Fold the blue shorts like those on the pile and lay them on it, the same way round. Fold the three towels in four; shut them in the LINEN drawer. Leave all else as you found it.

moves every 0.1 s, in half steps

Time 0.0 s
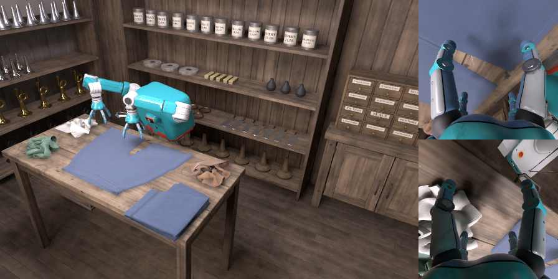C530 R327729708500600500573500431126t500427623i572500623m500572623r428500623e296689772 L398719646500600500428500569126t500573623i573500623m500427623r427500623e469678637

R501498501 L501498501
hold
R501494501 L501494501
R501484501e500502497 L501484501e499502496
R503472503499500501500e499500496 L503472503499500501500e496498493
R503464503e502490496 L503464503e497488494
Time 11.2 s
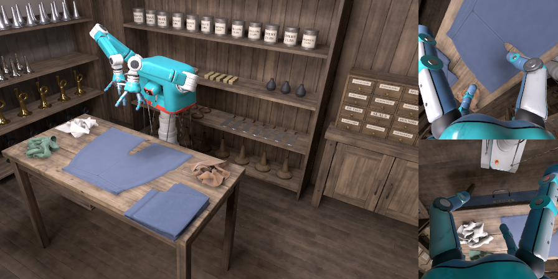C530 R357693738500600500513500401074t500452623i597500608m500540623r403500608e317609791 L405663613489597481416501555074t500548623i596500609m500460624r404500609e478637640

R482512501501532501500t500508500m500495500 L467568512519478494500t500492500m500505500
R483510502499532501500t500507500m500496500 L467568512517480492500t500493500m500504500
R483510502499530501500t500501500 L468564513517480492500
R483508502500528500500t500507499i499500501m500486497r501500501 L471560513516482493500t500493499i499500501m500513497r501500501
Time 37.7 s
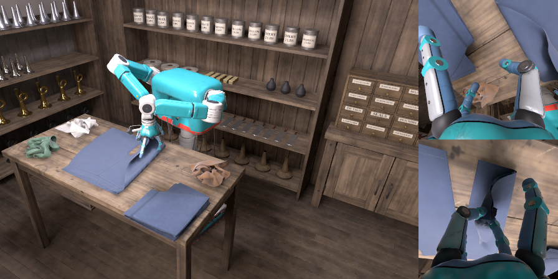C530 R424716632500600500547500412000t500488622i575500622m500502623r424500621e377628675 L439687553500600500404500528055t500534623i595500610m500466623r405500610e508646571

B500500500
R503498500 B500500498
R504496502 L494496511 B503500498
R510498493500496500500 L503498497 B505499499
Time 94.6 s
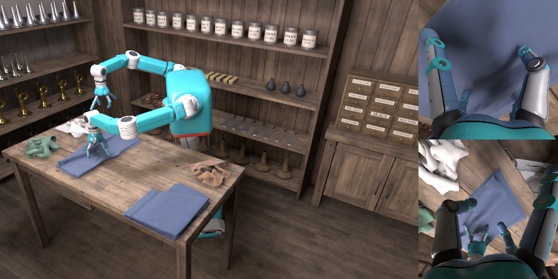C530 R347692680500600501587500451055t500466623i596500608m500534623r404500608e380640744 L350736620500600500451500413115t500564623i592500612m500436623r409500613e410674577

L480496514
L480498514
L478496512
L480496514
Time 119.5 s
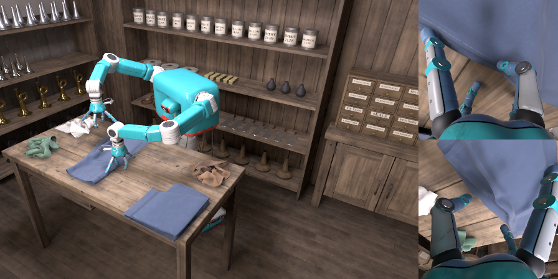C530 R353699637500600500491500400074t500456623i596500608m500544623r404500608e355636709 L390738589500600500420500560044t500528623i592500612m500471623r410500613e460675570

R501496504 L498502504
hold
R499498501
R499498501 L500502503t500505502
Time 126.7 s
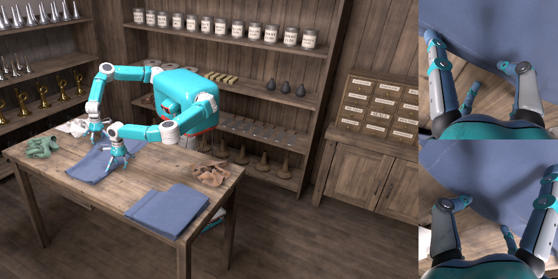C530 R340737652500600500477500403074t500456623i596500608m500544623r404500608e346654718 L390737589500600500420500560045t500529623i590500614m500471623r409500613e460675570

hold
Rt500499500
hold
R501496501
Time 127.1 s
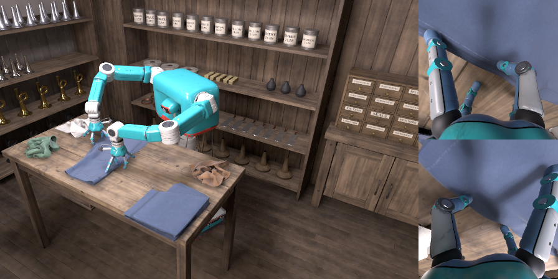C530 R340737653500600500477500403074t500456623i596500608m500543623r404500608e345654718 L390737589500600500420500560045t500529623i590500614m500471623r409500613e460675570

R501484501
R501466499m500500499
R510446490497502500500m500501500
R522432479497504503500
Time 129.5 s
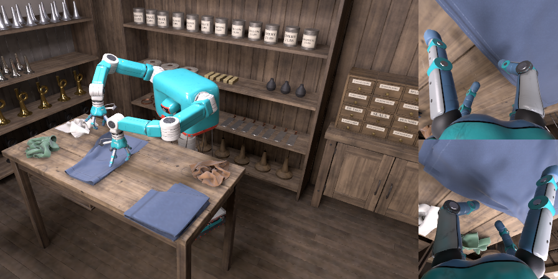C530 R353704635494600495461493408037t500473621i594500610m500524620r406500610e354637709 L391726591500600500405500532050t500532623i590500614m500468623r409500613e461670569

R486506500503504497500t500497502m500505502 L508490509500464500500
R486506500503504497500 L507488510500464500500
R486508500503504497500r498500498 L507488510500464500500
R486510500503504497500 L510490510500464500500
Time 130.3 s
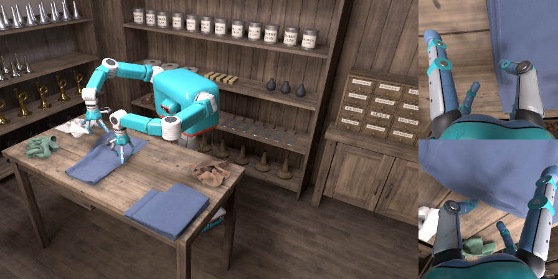C530 R347710634499600500456499410049t500468623i595500610m500531623r404500609e354643706 L394723594500600500402500478050t500532623i590500614m500468623r409500613e462668568

R493512496e503508492 L510488510500464500500
R495512494500500500500e503510489 L507488510500466500500
R495514494 L507488510500464500500
R495514494 L508490509500464500500
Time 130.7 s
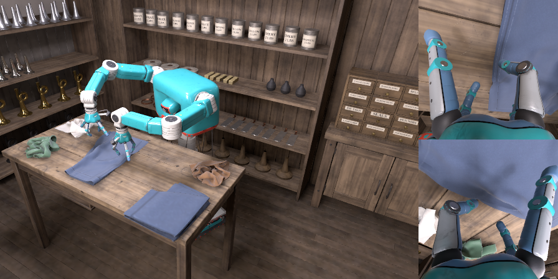C530 R345713633500600500456500410049t500468623i595500610m500531623r404500608e355645703 L396721596500600500412500453050t500532623i590500614m500468623r409500613e463667568

R497514494500502500500 L508490509500464500500
R499514493 L505490511500464500500
R499516493500500500500 L500494514500464500500
R497516494 L495500518500466500500
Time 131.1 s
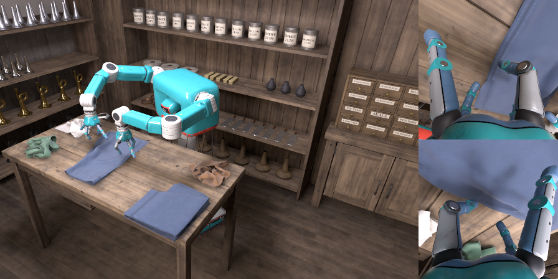C530 R344717631500600500455500411049t500468623i595500610m500531623r404500608e355648701 L396720599500600500428500431050t500532623i590500614m500468623r409500613e463667568

R497514494 L492504518500466500500
R497512494 L490504518500464500500
R499512496 L490504518500466500500
R499510496 L491504517499472501500
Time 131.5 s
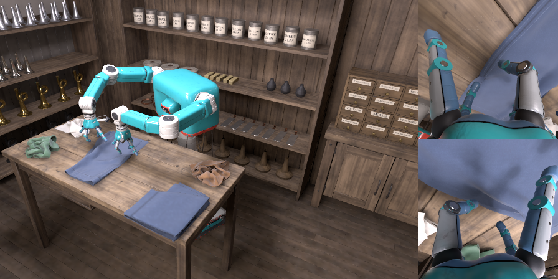C530 R344721630500600500455500411049t500468623i595500610m500531623r404500608e356651700 L394721602500600500448500415050t500532623i590500614m500468623r409500613e460668570

R500508497 L493502513499480501500
R500504497 L495500510500486500500
hold
hold
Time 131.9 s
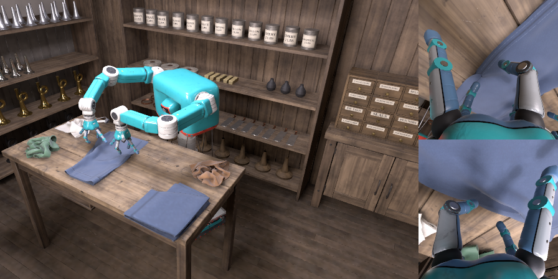C530 R343722629500600500455500411049t500468623i595500610m500531623r404500608e356652699 L393722604500600500455500411050t500532623i590500614m500468623r409500613e458668571

L503496500500500500500
hold
hold
hold
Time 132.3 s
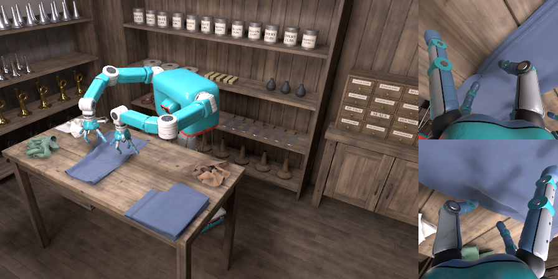C530 R343722629500600500455500411049t500468623i595500610m500531623r404500608e356652699 L393722604500600500455500411050t500532623i590500614m500468623r409500613e458668571

R503504503500496500500 L500504506500498500500
R504512504500494500500 L497510511500494500500
R504520507500490500500 L492518515500490500500
R504526510500488500500 L491524520500490500500
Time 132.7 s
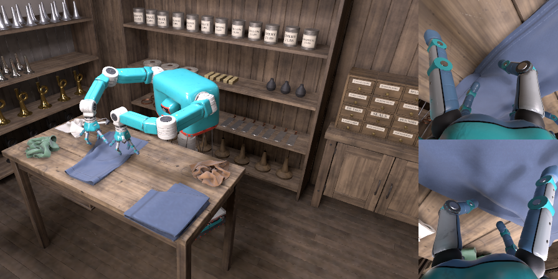C530 R344725630500600500460500408049t500468623i595500610m500531623r404500608e355654699 L392725606500600500460500408050t500532623i590500614m500468623r409500613e457669572

R505528509500488500500 L492528518500490500500
R504528507500492500500 L494528517500490500500
R504530504500494500500e500514497 L495530513499492501500
R504530504500494500500e502512496 L495530510499496501500
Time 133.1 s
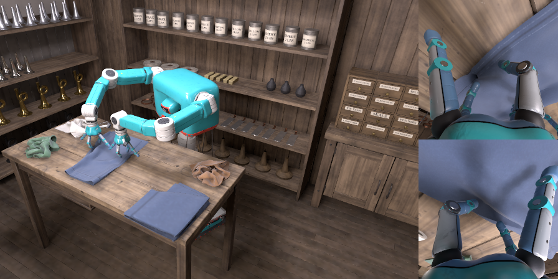C530 R344733631500600500466500406049t500468623i595500610m500531623r404500608e355657700 L390732609500600500466500406050t500532623i590500614m500468623r409500613e454673574

R503522503 L497524506500498500500
R503514503 L501518501
R501506501 L501508501
hold
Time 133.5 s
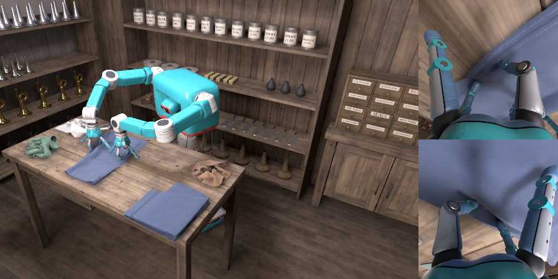C530 R345736631500600500467500406049t500468623i595500610m500531623r404500608e355659699 L390736610500600500466500406050t500532623i590500614m500468623r409500613e453676575

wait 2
R501498501 L501498501
R501502501 L501502501
R501504501 L501504501
R501504501 L503504500
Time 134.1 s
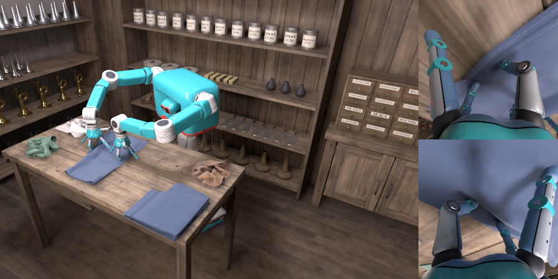C530 R344736631500600500467500406049t500468623i595500610m500531623r404500608e355659699 L390737610500600500466500406050t500532623i590500614m500468623r409500613e453676575

R501504501 L503504500
R501504501 L501504501
Rm500501501 L500504500
R501504501 L500504500
L501504501
hold
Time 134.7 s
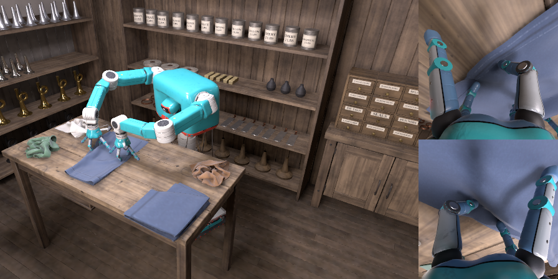C530 R344737631500600500467500406049t500468623i595500610m500531623r404500608e355660699 L390738610500600500466500406050t500531623i590500614m500469623r409500613e453677575

R501506501
hold
R501504501m500502501 Lt500501500
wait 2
Rt500505500m500496500 Lt500495500i506500495m500504500r495500496
Rm500495500
Rt500505500 Lm500504500
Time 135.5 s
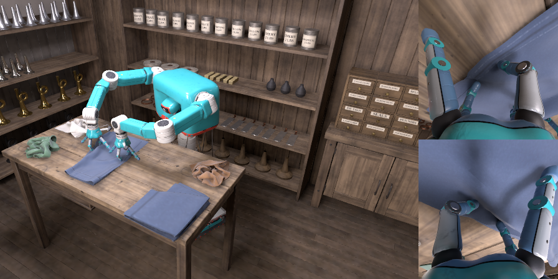C530 R344737631500600500467500406046t500470623i595500610m500530623r404500608e355660699 L390738610500600500466500406046t500529623i593500611m500470623r406500611e453677575

Rt500506500m500495500 Lt500495500m500504500
Rt500506500m500495500 Lt500495500m500504500
Rt500506500m500495500 Lt500495500m500504500
Rt500506500m500495500 Lt500495500m500504500
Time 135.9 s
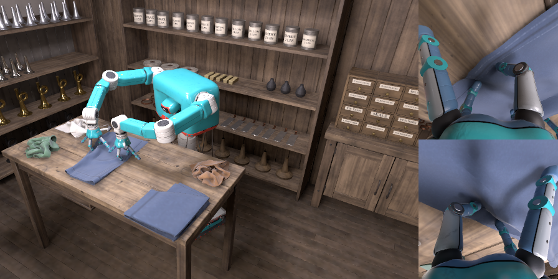C530 R345737631500600500467500406038t500475624i595500610m500527623r404500608e355660699 L390738610500600500466500406039t500526623i596500609m500473623r405500609e453677575

Rt500506499m500495500 Lt500495500m500504500
Rt500507499m500494500 Lt500495500m500505500
Rt500507500 Lt500494500
R501504501t500506500m500494500 Lt500494500m500505500
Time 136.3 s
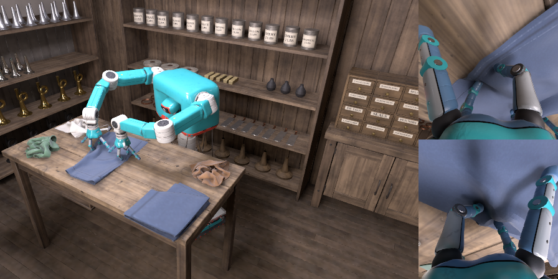C530 R344737631500600500467499406029t500481624i595500610m500523623r404500608e355660699 L390737610500600500466500406032t500521624i596500609m500476623r404500609e453677575

Rt500506500m500494500 Lt500494500m500505500
Rt500507499m500494499 Lt500494500m500505500
Rt500507499m500493499 Lt500499500m500506500
Rt500506499 Lt500500499m500506499
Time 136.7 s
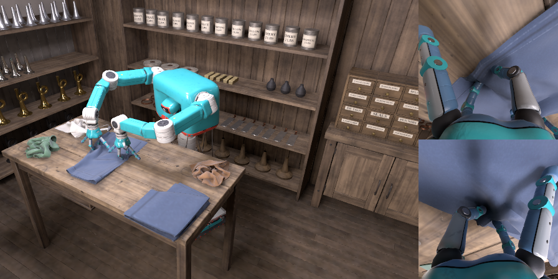C530 R345737631500600500467500406018t500487624i595500610m500519623r404500608e355660699 L390737610500600500466500406025t500517624i596500609m500479624r404500609e453677575

Rt500506500m500494500 Lm500507499
Rt500506500m500494500 Lm500507499
Rt500502499m500498499 L501504499
Rt500512493i500500499m500482491r502500502 Lm500506500
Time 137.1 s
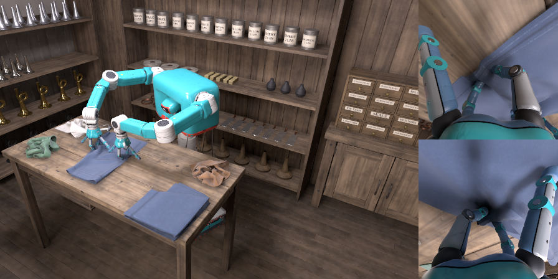C530 R345736631500600499467499406013t500491624i595500610m500517624r404500608e355659699 L390737610500600500466500406021t500518623i596500609m500483623r404500609e453677575

Rt500521485i498500502m500469479r505500504 Lm500506500
Rt500526480i495500504m500463471 Lt500496499m500507497
R501502501t500522483i494500504m500467474r505500504 Lt500485493i498500502m500521487r501500501
Ri494500504r505500504 Lt500476486i495500504m500532476r504500503
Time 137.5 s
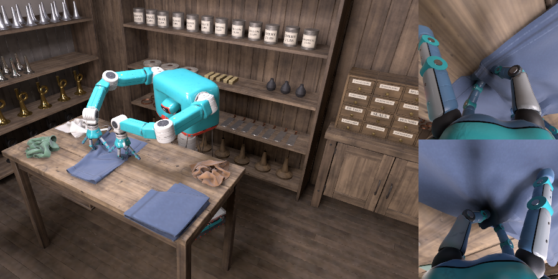C530 R345737631500600500467500406002t500496621i590500614m500512622r408500612e355660699 L390738610500600500466500406012t500515622i596500609m500489622r405500609e453677575

R501504501i494500504r505500504 Lt500476484i493500506m500532474r507500505
Ri494500504r506500504 Lt500480486m500526478
Ri494500503r506500504 L503502500i495500504r505500504
Ri494500503r506500504 L503504500i495500504r506500504
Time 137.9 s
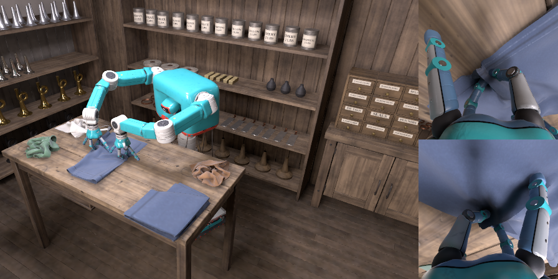C530 R345737631500600500467500406002t500496621i583500618m500512622r414500617e355660699 L390738610500600500466500406003t500510620i589500614m500494619r411500614e453677575

Ri495500503r506500503
R501506501i494500503r505500503 L501504499i497500502r506500504
Lr506500503
R501504501i497500501r504500502 Lr506500503
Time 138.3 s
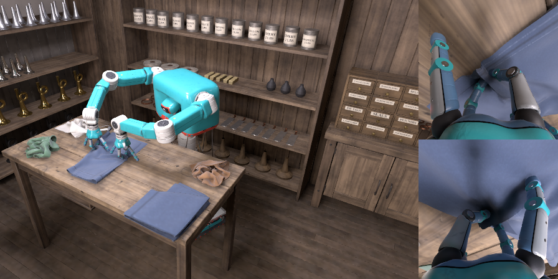C530 R345737631500600499467499406002t500496621i578500621m500512622r420500620e355660699 L390738610500600500466500406003t500510620i585500617m500494619r416500618e453677575

Ri497500501r502500501 Li499500501r506500503
Li498500501r506500503
Rr501500500 Li499500501
hold
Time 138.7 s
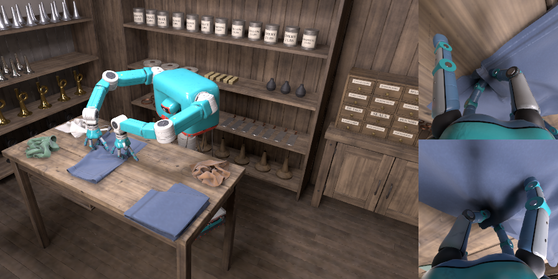C530 R345737631500600500467500406002t500496621i577500621m500512622r422500621e355660699 L390738610500600500466500406003t500510620i582500619m500494619r421500620e453677575

Rr502500500 Li502500499r504500502
Rr502500501
hold
hold
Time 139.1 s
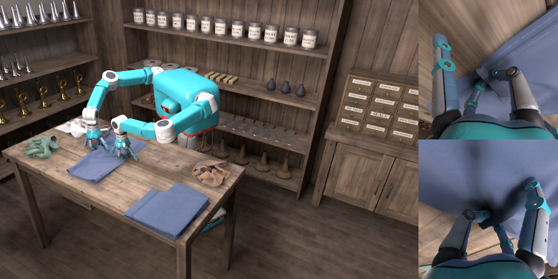C530 R345737631500600500467500406002t500496621i577500621m500512622r424500622e355660699 L390738610500600500466500406003t500510620i584500618m500494619r421500620e453677575

hold
hold
hold
hold
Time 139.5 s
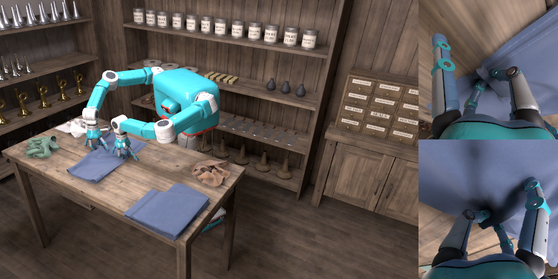C530 R345737631500600500467500406002t500496621i577500621m500512622r425500622e355660699 L390738610500600500466500406003t500510620i584500618m500494619r421500620e453677575

L503506500
hold
L503504500
hold
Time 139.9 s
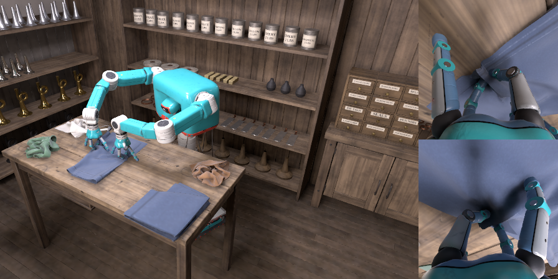C530 R345737631500600500467500406002t500496621i577500621m500512622r425500622e355660699 L390738610499600500466500406003t500510620i584500618m500494619r421500620e453677575

hold
hold
hold
hold
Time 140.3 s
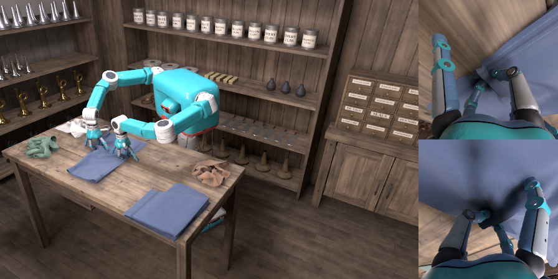C530 R345737631500600500467500406002t500496621i577500621m500512622r425500622e355660699 L390738610499600500466500406003t500510620i584500618m500494619r421500620e453677575

hold
hold
hold
hold
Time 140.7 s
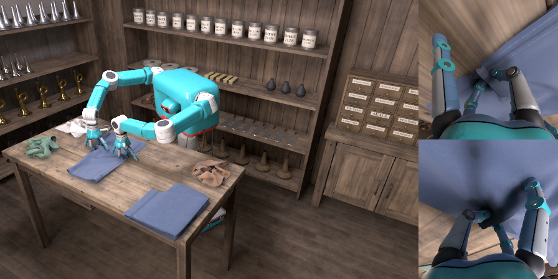C530 R345737631500600500467500406002t500496621i577500621m500512622r425500622e355660699 L390738610499600500466500406003t500510620i584500618m500494619r421500620e453677575

hold
hold
hold
hold
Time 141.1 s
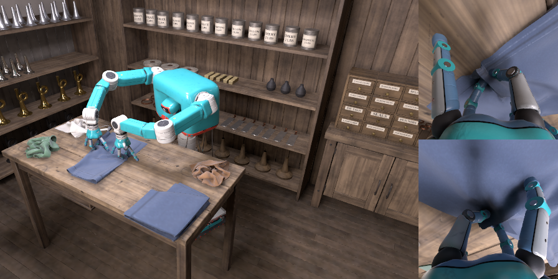C530 R345737631500600500467500406002t500496621i577500621m500512622r425500622e355660699 L390738610499600500466500406003t500510620i584500618m500494619r421500620e453677575

hold
hold
hold
hold
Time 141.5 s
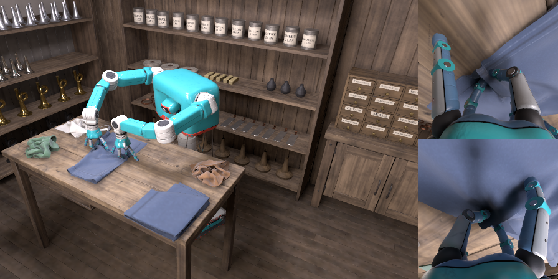C530 R345737631500600500467500406002t500496621i577500621m500512622r425500622e355660699 L390738610499600500466500406003t500510620i584500618m500494619r421500620e453677575

hold
R501498501 L501498499
R501492501 L501490499
R501480501 L503480500
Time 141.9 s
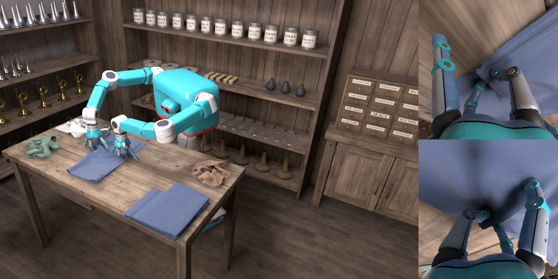C530 R345737631500600500467500406002t500496621i577500621m500512622r425500622e355660699 L390737610500600500466500406003t500510620i584500618m500494619r422500621e453677575

R501470501 L503470500
R501466501 L503466500
R499466501 L503466500
R499466501 L501466501
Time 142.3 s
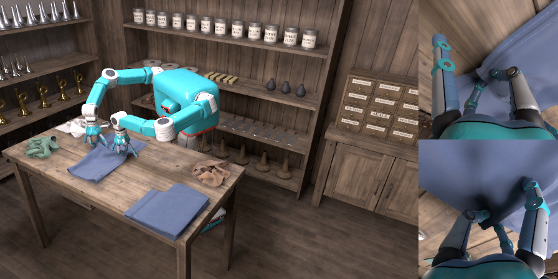C530 R344731631500600500467500406002t500496621i576500621m500511622r425500622e354656700 L390731610500600500466500406003t500510620i584500618m500494619r424500621e454673575

R501466501 L501466501
R501466501 L501466501
R500466500501502499500 L500466500
R500466500 L501466501
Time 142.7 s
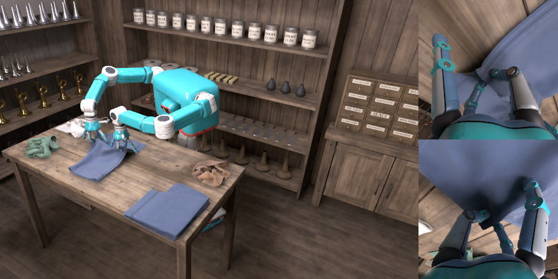C530 R344724631500600500466500406002t500496621i576500621m500511622r425500622e354653701 L390724610500600500466500406003t500510620i584500618m500494619r424500621e453670574

R501468501 L503468500
R501474501 L503474500
R501480501 L501480501
L501488501
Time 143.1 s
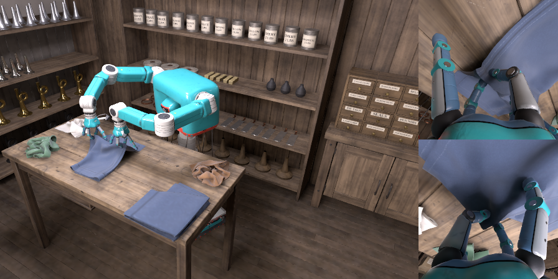C530 R344719631501600501466501406002t500496621i576500621m500511622r425500622e355651701 L390719610500600500466500406003t500510620i584500618m500494619r424500622e453667574

hold
R501496501
hold
hold
hold
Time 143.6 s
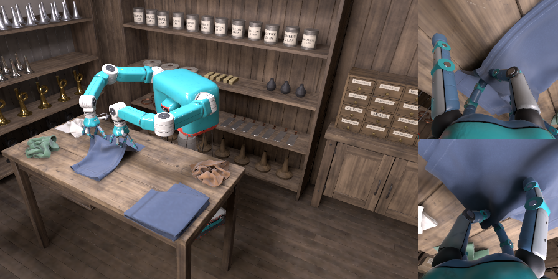C530 R344718631501600501466501406002t500496621i576500621m500511622r425500622e355650701 L390719610500600500466500406003t500510620i584500618m500494619r424500622e453667574

hold
L503498500
hold
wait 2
R501490501 L503490503
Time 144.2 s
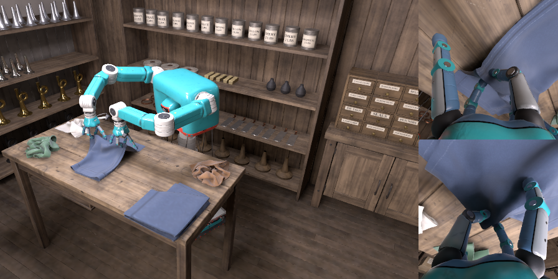C530 R344718631501600501466501406002t500496621i576500621m500511622r425500622e355650701 L390719609500600500466500406003t500510620i584500618m500494619r424500621e454667574

R501480501e504484502 L503482503
R503466503500500503500 L501472501
R503458503 L503464500
R501450504 L504454502
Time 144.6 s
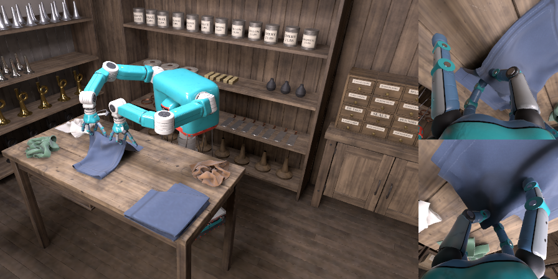C530 R345712631500600501466500406002t500496621i576500621m500511622r425500622e355646702 L390713610500600500466500406003t500510620i584500618m500494619r424500621e454664574

R500444503 L503450503
R503440503 L503448503501498499500
R503440503 L503448503
R503440503 L501448501500500500500
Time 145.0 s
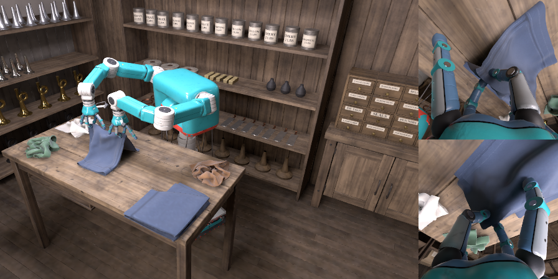C530 R345699632500600501466500406002t500496621i576500621m500511622r425500622e356641703 L390703610500600501467501406003t500510620i584500618m500494619r424500621e453659575

R504442504 L503448503
R505442509499502501500e508466506 L504450502
R507442510499504501500 L504448502500502500500
R509442513500506500500 L506448503
